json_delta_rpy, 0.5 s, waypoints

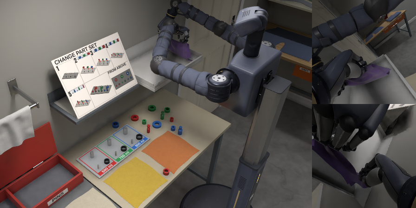R 693 -188 478, 20 -28 -94, -1 96 -29, 0, tips 15 32 124, 21 45 124, 4 44 124, -12 47 121, -28 49 109. L 548 -180 501, 6 -28 -96, 0 96 -28, 0, tips 15 -49 122, 23 -55 126, 4 -43 123, -12 -47 122, -28 -49 109. Base. Camera -466 1330 1431, 49 -62 -62, -76 -65 4

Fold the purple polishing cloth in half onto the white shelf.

{"right": {"position": {"x": 0.2, "y": 26.1, "z": -19.8}, "rotation": {"roll": -3.7, "pitch": -0.2, "yaw": -0.1}, "thumb": {"thumb_x": 1.2, "thumb_y": 16.1, "thumb_z": -5.3}, "index": {"index_x": -1.2, "index_y": -7.6, "index_z": -3.2}, "middle": {"middle_x": 0.3, "middle_y": -2.2, "middle_z": -1.2}, "ring": {"ring_x": 0.0, "ring_y": -0.2, "ring_z": -0.1}, "little": {"little_x": 0.5, "little_y": 0.3, "little_z": -0.1}}, "left": {"position": {"x": 0.8, "y": 33.4, "z": -26.6}, "rotation": {"roll": -4.1, "pitch": 0.2, "yaw": 0.2}, "thumb": {"thumb_x": 5.7, "thumb_y": -31.6, "thumb_z": -20.0}, "index": {"index_x": -3.5, "index_y": 23.2, "index_z": -11.8}, "middle": {"middle_x": 0.5, "middle_y": 7.3, "middle_z": -4.8}, "little": {"little_x": 0.1, "little_y": 0.0, "little_z": 0.0}}, "base": {"forward": -0.1, "left": 0.0, "turn_left": 0.0}}
